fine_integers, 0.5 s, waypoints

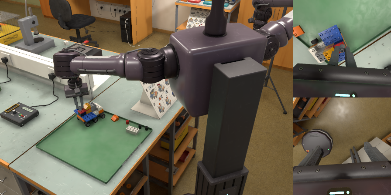R 389 -474 302, 0 0 -100, 0 -100 0, 110. L 484 472 126, 0 0 -100, 8 100 0, 14. Base. Camera -724 498 970, 78 -25 -57, -32 -95 -3
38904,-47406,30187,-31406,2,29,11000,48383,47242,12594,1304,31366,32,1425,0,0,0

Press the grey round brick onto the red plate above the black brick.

38925,-47414,30182,-31407,3,47,11000,48497,47110,11597,1309,31367,30,30,-5,9,1
